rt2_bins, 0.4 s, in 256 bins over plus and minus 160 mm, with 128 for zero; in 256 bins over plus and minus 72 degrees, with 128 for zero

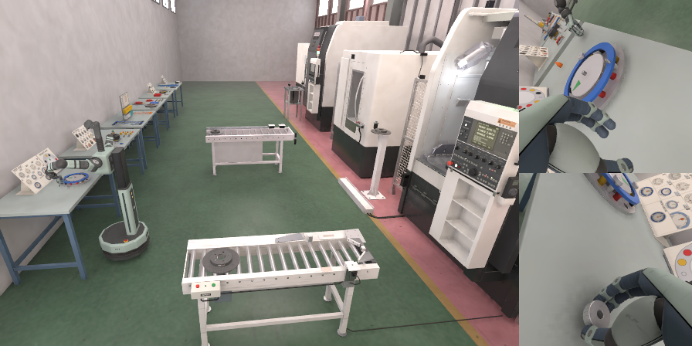R 326 -597 872, 0 1 -100, 65 76 0, 23, tips 13 22 104, 20 58 106, 5 57 105, -8 34 50. L 427 185 970, 0 0 -100, -1 100 0, 35, tips 12 -16 104, 20 -63 105, 5 -63 105, -8 -34 55. Base. Camera -1189 3054 2307, -12 -91 -41, -99 12 1

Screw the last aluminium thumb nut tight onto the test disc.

0 129 140 175 128 128 144 230 128 128 128 128 128 128 128 128 128 128 128 127 128 128 128 128 128 128 145 128 128 128 128 128 128 128 128 128 128 128 128 128 128 128
